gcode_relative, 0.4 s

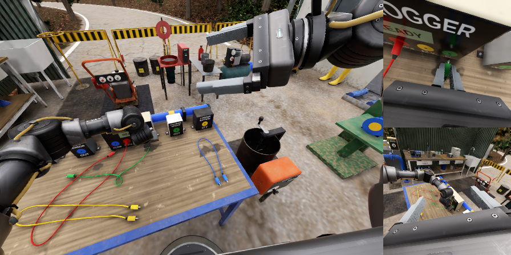R 390 -77 546, 41 87 -28, 87 -29 39, 110. L 633 159 59, 54 9 -84, 18 -98 1, 13. Base. Head -7 45. Camera 131 -11 640, 70 -9 -71, -13 -99 0

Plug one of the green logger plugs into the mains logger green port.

T2 G91 G1 X0.3 Y-0.4 Z1.7 A0.0 B1.7 C0.0 S0.4
